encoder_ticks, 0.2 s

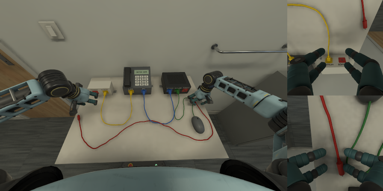R joints 61 61 -76 83 79 -82 -71, 474 -382 -1, -10 -1 -99, -3 100 0, 31, tips 19 -24 109, 19 24 109, -19 24 109, -19 -23 109. L joints 60 79 -63 134 67 -82 -35, 424 280 141, 34 4 -94, -1 100 4, 43, tips 19 30 131, 19 -30 131, -19 -30 131, -19 30 131. Torso joints 678. Base. Head -2 53. Camera 127 -2 570, 60 -2 -80, -3 -100 0
2740,2742,1183,2989,2952,1114,1243,31,19,-24,109,19,24,109,-19,24,109,-19,-23,109,2733,2945,1333,3573,2810,1110,1646,43,19,30,131,19,-30,131,-19,-30,131,-19,30,131,678,0,0,2048,2028,2651

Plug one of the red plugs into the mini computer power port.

2734,2738,1182,2971,2951,1122,1230,32,19,-24,109,19,24,109,-19,24,109,-19,-24,109,2733,2944,1333,3573,2810,1110,1646,43,19,29,131,19,-30,131,-19,-30,131,-19,30,131,678,0,0,2048,2027,2650
